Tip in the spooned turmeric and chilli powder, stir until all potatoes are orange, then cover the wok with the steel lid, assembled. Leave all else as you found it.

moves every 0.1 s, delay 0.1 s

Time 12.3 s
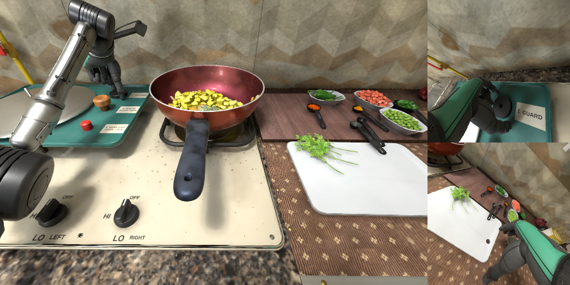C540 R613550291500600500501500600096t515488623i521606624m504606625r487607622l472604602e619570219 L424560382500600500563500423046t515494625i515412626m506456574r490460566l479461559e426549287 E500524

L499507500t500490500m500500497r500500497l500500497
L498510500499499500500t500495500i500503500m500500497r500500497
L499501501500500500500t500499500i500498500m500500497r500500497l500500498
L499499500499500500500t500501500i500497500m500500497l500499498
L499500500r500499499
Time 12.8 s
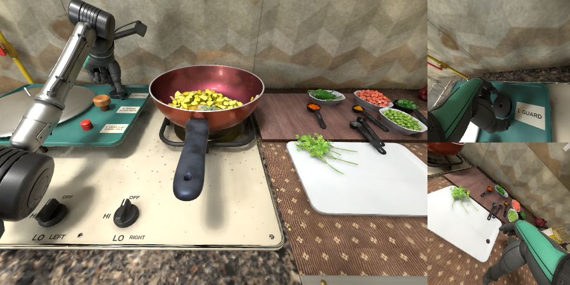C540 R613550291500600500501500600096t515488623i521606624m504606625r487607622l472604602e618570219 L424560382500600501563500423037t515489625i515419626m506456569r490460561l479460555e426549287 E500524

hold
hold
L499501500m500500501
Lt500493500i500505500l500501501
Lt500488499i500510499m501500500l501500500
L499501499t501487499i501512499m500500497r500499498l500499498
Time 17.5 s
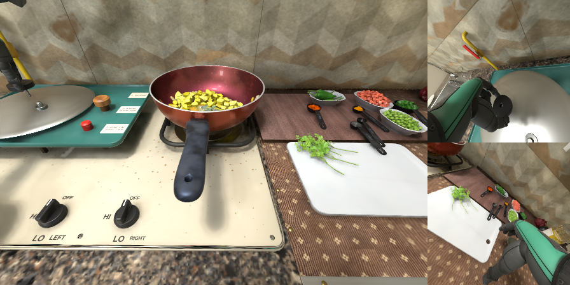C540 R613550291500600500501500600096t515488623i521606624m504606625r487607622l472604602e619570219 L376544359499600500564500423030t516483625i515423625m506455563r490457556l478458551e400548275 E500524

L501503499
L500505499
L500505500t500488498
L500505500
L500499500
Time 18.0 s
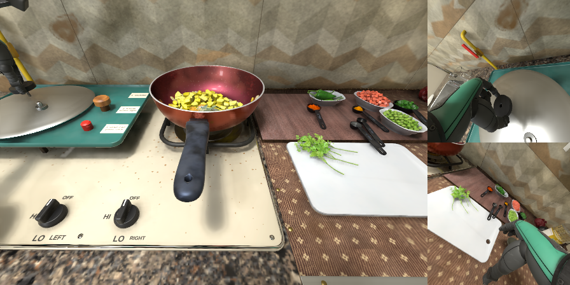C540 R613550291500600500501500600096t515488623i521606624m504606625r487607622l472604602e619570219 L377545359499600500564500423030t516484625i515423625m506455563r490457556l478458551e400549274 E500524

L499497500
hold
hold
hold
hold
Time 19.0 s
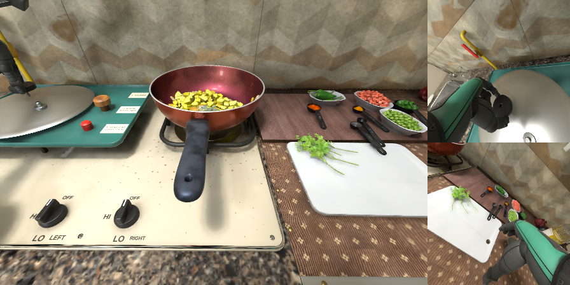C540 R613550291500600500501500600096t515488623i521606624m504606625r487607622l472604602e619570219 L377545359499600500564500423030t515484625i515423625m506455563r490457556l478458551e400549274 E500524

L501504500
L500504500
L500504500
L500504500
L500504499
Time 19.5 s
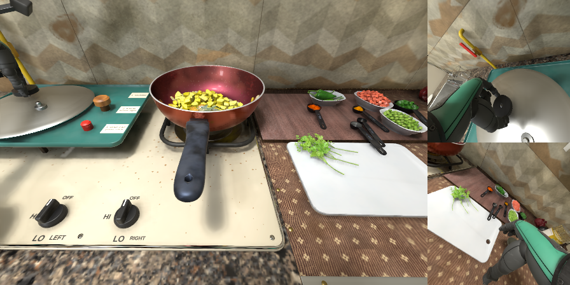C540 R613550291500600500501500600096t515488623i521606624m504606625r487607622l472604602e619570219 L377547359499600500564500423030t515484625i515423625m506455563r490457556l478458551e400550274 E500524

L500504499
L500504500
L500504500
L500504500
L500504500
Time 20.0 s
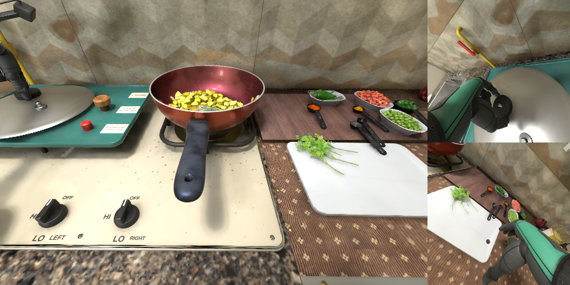C540 R613550291500600500501500600096t515488623i521606624m504606625r487607622l472604602e619570219 L377550359499600500564500423030t515484624i515423625m506455563r490457556l478458551e400552273 E500524

L500504500
L500500500
hold
hold
hold
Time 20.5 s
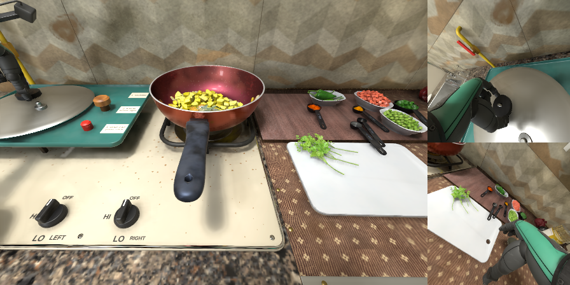C540 R613550291500600500501500600096t515488623i521606624m504606625r487607622l472604602e619570219 L377550359499600500564500423030t515483624i515423625m506455563r490457556l478458551e400552273 E500524

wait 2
Lt501490498i501510499
Lt500496500i500504500
Lt500501500i500499500
Lt500501500i500499500
Lt500501500i500498500
Lt500502500i500498500
Lt500505500i500496500m500500501r500500501
Lt500507500i500493500m500501505r500500503l500500503
Li500495500m500502507r500502505l500501504
Lm500501507r501504505l501503506
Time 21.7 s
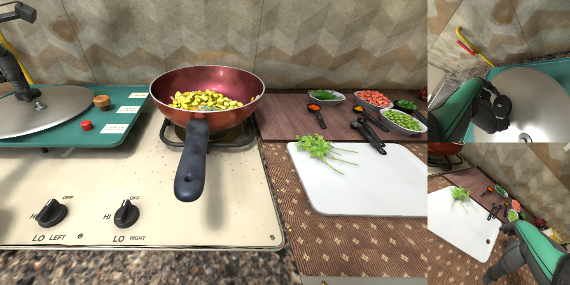C540 R613550291500600500501500600096t515488623i521606624m504606625r487607622l472604602e619570219 L377550359499600500564500423039t515490624i515416625m506455565r490457557l478458552e400552273 E500524

Lm500500505r500502505l501502503
Lm500500504r500501505
Lr500499503l500500502
Lr500500502
hold
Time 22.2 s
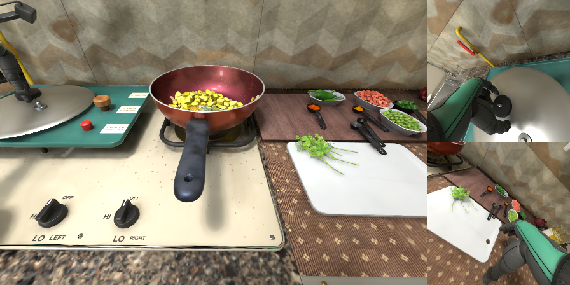C540 R613550291500600500501500600096t515488623i521606624m504606625r487607622l472604602e619570219 L377550359499600500564500423042t515493624i515414625m506457574r490460565l478460558e400552273 E500524

Ll501500501
hold
L500499499
L500493499
L500485500500500499500
L503473500
L508465499
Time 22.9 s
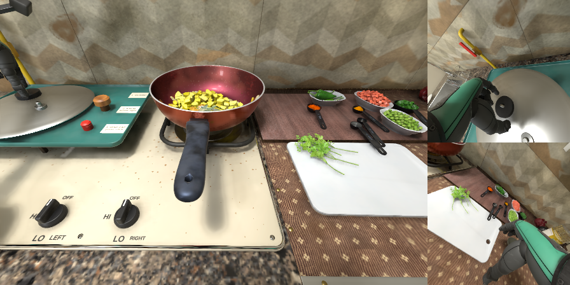C540 R613550291500600500501500600096t515488623i521606624m504606625r487607622l472604602e619570219 L377546359500600500564500423042t515493624i515414625m506457574r490460566l479460559e400550274 E500524

L522470499
L538483499
L549495500
L552501500
L553504499
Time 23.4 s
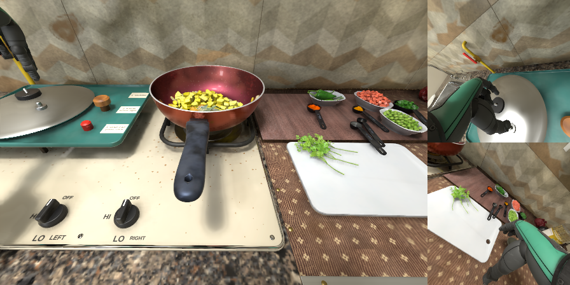C540 R613550291500600500501500600096t515488623i521606624m504606625r487607622l472604602e619570219 L394536359500600500564500423042t515493624i515414625m506457574r490460566l479460559e406546279 E500524

L553504499
L550503499e510501505
L546502500e497490500
L534502500e491487497
L523502499e494489499
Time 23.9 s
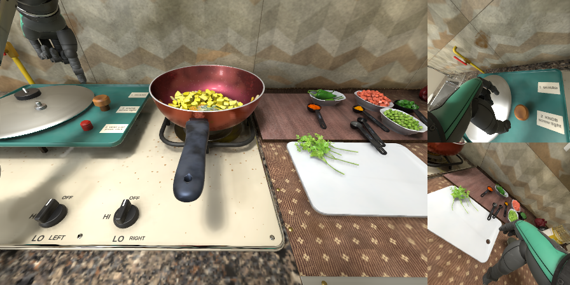C540 R613550291500600500501500600096t515488623i521606624m504606625r487607622l472604602e619570219 L419538359499600500564500423042t515493624i515414625m506457574r490460566l479460559e412547282 E500524

L512502499e497495499
hold
L500499500
hold
hold
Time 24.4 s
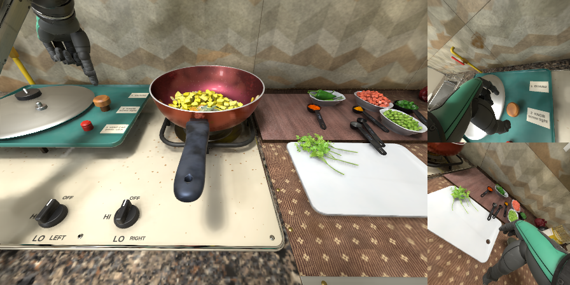C540 R613550291500600500501500600096t515488623i521606624m504606625r487607622l472604602e619570219 L424539359500600499564499423042t515493624i515414625m506457574r490460566l479460559e410544281 E500524

L500505500
L500513500501501500500
L500520501
L500524501
L500526500
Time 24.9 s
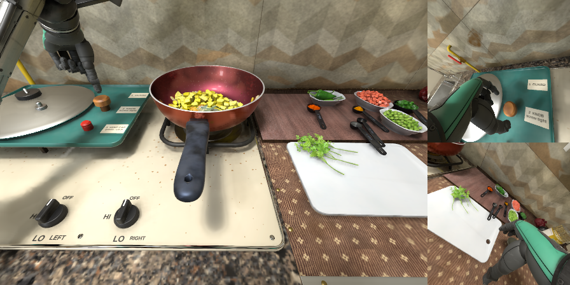C540 R613550291500600500501500600096t515488623i521606624m504606625r487607622l472604602e619570219 L424545359500600500563500423042t515493624i515414625m506457574r490460566l479460559e409548280 E500524

L500525500
L501520500
L500514500
L500508500
hold
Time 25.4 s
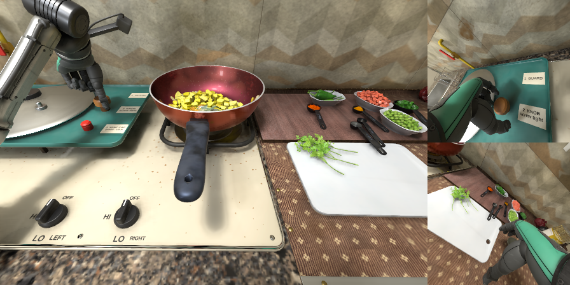C540 R613550291500600500501500600096t515488623i521606624m504606625r487607622l472604602e619570219 L424555359500600500563500423042t515493624i515414625m506457574r490460566l479460559e408555277 E500524

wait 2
Lt500495500i500506500
hold
Li500505500
Lt500497500i500505500
Lt500497500i500505500
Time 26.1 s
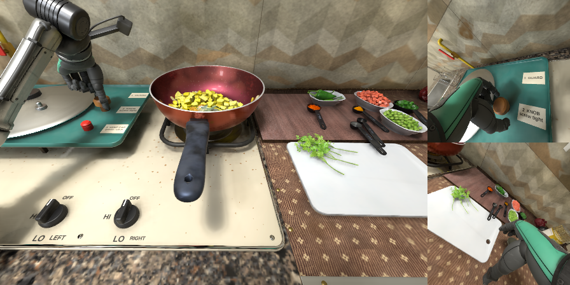C540 R613550291500600500501500600096t515488623i521606624m504606625r487607622l472604602e619570219 L424556359500600500563500423035t515488624i515420625m506457574r490460566l479460559e407555277 E500524

Lt501496500i500505500
Lt501496500i500505500
Lt500496500i500504500
Lt500496500i500504500
Lt500496500i500504500
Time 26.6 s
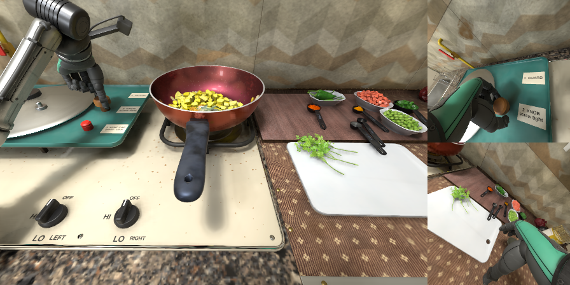C540 R613550291500600500501500600096t515488623i521606624m504606625r487607622l472604602e619570219 L424556359500600500563500423026t515483624i515427625m506457574r490460566l479460559e407555277 E500524

Lt500496500i500504500
Lt500498500i500502500
Lt500494499i500506499m500500498r500500499l500500499
Lt500489498i501510498m500500497r500500497l500500497
Li501511497m500500497
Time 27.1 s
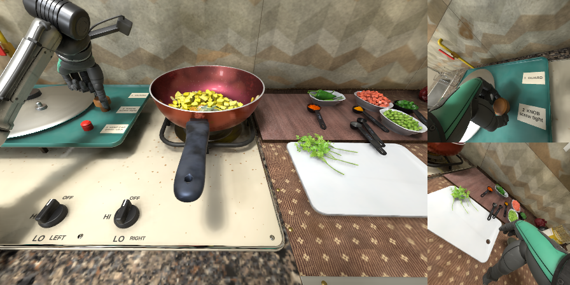C540 R613550291500600500501500600096t515488623i521606624m504606625r487607622l472604602e619570219 L424556359500600500563500423022t515480624i515429626m506457573r490460565l479460559e407555277 E500524

Lt501488498i502513497m500500497r500500497l501499498
Lm500500497r500500497l501499498
Lm500500497l501499498
Lm500500497r500500497l500500498
L500495499
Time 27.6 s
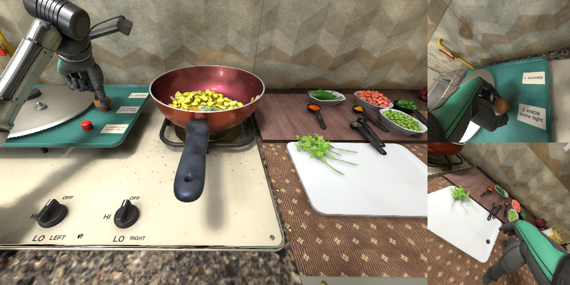C540 R613550291500600500501500600096t515488623i521606624m504606625r487607622l472604602e619570219 L424556359500600500563500423021t515480624i516430625m506457568r490460561l479459555e407555277 E500524

L500488499t501487498m500500497r500499497l500500498
L500477500
L500467500
L496461499m500499498r500499498l500499498
L489460499
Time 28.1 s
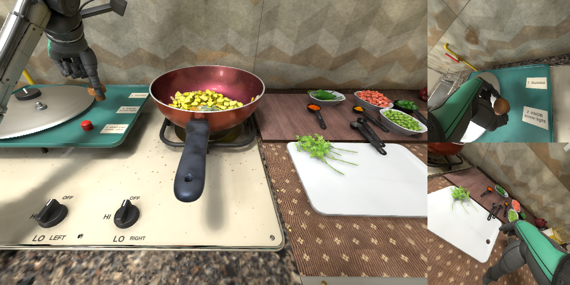C540 R613550291500600500501500600096t515488623i521606624m504606625r487607622l472604602e619570219 L424545359500600500563500423021t515480624i516430625m506457564r490459558l479459552e409550279 E500524

L478465499
L465474500m500499499r499498499e489480496
L455483500e483485492
L450490500
L449495500
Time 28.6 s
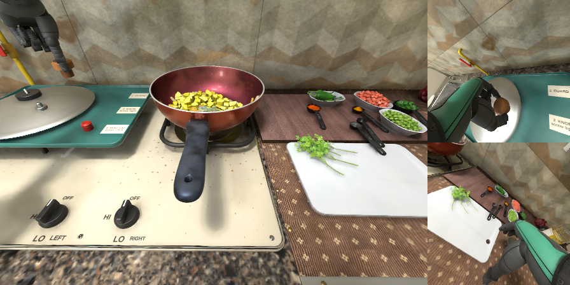C540 R613550291500600500501500600096t515488623i521606624m504606625r487607622l472604602e618570219 L408531359500600500563500423022t515480624i516430625m506455562r490457556l478458551e406540280 E500524

L449495500
L451496500500500501500
L455496500
L464497500
L474497500
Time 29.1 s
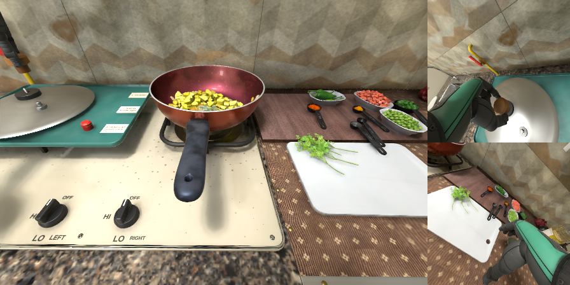C540 R613550291500600500501500600096t515488623i521606624m504606625r487607622l472604602e619570219 L383529359500600500563500423022t515480624i516430625m506455562r490457556l478458551e399535275 E500524

L485498500
L494499500
hold
L500500500
hold
hold
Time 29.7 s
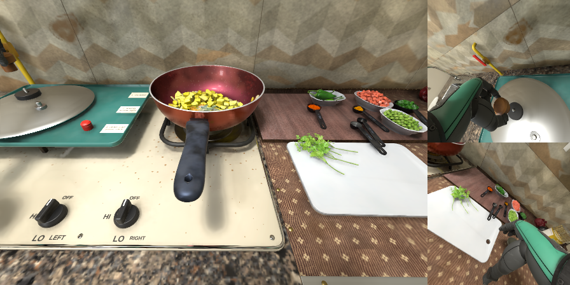C540 R613550291500600500501500600096t515488623i521606624m504606625r487607622l472604602e619570219 L377529359500600500563500423022t515480624i516430625m506455562r490457556l478458551e398533274 E500524

hold
L500505500
L499511500
L498517500
L498519500
L499517500
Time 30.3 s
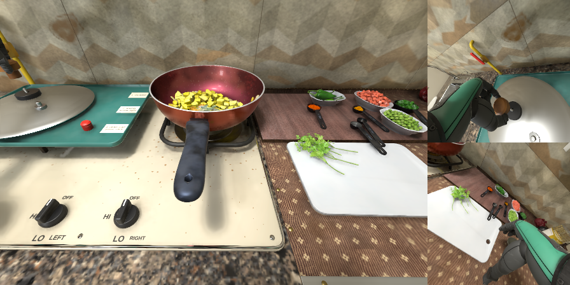C540 R613550291500600500501500600096t515488623i521606624m504606625r487607622l472604602e619570219 L377534359500600500563500423022t515480624i516430625m506455562r490457556l478458551e397536273 E500524

L500513500
L500507500
hold
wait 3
L500501500
L500503500
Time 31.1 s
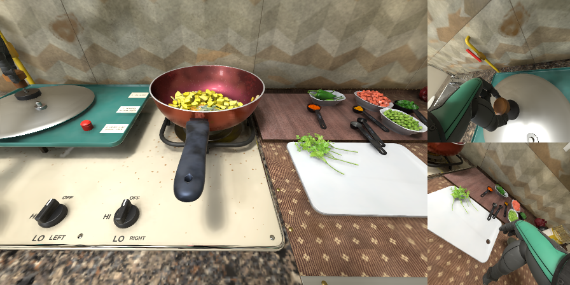C540 R613550291500600500501500600096t515488623i521606624m504606625r487607622l472604602e619570219 L377539360500600500563500423022t515480624i516430625m506455562r490457556l478458551e396540272 E500524

L500504500
L500504500
L500504500
L500505499
L500505499
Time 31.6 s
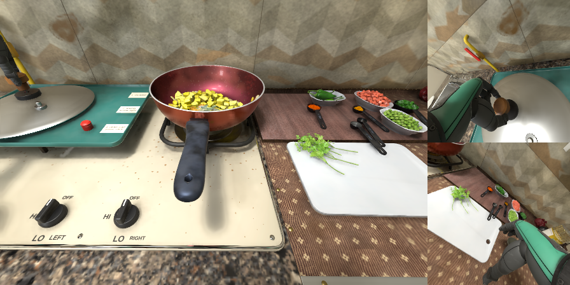C540 R613550291500600500501500600096t515488623i521606624m504606625r487607622l472604602e619570219 L377541360500600500563500423022t515480624i516430625m506455562r490457556l478458551e396542272 E500524

L500504500
L500503500
L500499500
hold
L500500500
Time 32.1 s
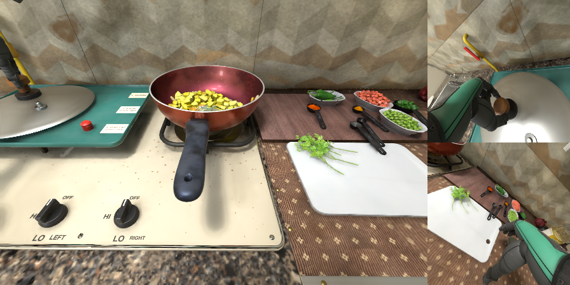C540 R613550291500600500501500600096t515488623i521606624m504606625r487607622l472604602e619570219 L377542360500600500563500423022t515479624i516430625m506455562r490457556l478458551e395542271 E500524

hold
hold
hold
hold
hold
L500501500
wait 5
Lt501492499i500507499
Lt500499500i500501500
Lt500501500i500499500
Lt500502500i500499500
Lt500502500i500498500
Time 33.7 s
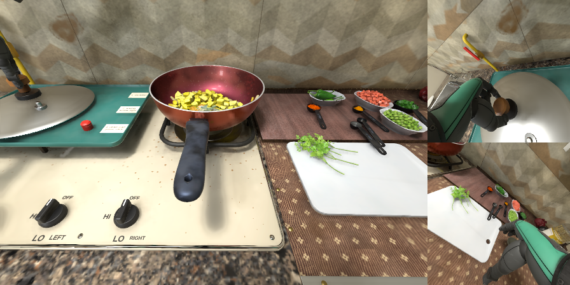C540 R613550291500600500501500600096t515488623i521606624m504606625r487607622l472604602e619570219 L377542360500600500563500423025t515481625i515428626m506455562r490457556l478458551e395542271 E500524

Lt500502500i500498500
Lt500503500i500497500
Lt500501500i500497500m500501504r500501502l500501501
Lm500501506r500502506l500502505
Lt500499500m500500506r500501505l500501504
Lm500500506r500501503l500500504
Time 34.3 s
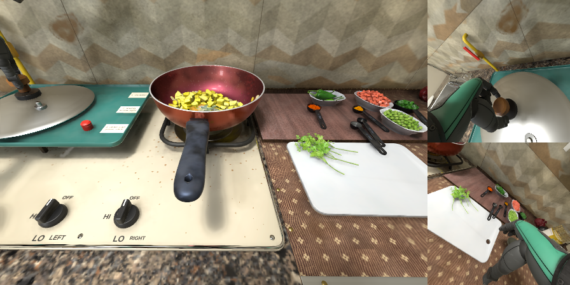C540 R613550291500600500501500600096t515488623i521606624m504606625r487607622l472604602e619570219 L377542360500600500563500423029t515484625i515424626m506456567r490459560l478460554e395543271 E500524

Lm500500505r500502504l501501504
Lm500501504
L501500498l501501503
L501500497r500500502
Lm500500501
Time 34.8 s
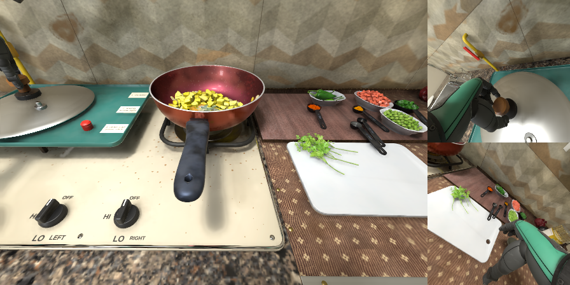C540 R613550291500600500501500600096t515488623i521606624m504606625r487607622l472604602e619570219 L377542359500600500563500423028t515483625i515424626m506457574r490461564l479461559e395543271 E500524

Lr500499501
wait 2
Lt500495500i500505500
Lt500494500
Li500506500
Lt500495500i500500499
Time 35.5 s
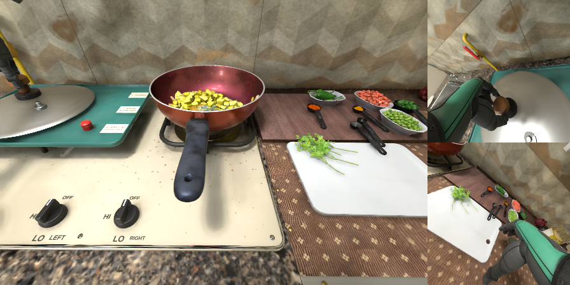C540 R613550291500600500501500600096t515488623i521606624m504606625r487607622l472604602e619570219 L377542359500600500563500423022t515479625i515427626m506457574r490460566l479461560e395543271 E500524

Lt500497499i500505499
Lt501493498i501509498m500500497r500500498l500500498
Lr500500497l501500497
Lm500500497r500500497
L501499499m500500497r500500497l501499497
Lm500500497r500500497
Lt500494499m500500497r500500497l500500498
